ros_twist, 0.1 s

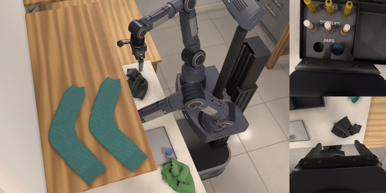R 410 -176 287, 0 0 -100, 0 -100 0, 110. L 607 140 50, 41 0 -91, 0 -100 0, 35. Base. Camera 724 825 1466, -20 -54 -82, -95 30 3

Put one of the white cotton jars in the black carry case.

right_twist: {linear: {x: 0.000, y: 0.000, z: 0.000}, angular: {x: 0.00, y: 0.00, z: 0.00}}
right_gripper: {position: 0.110}
left_twist: {linear: {x: 0.000, y: 0.000, z: 0.000}, angular: {x: 0.00, y: 0.00, z: 0.00}}
left_gripper: {position: 0.046}
cmd_vel: {linear: {x: 0.000, y: 0.000}, angular: {z: 0.00}}
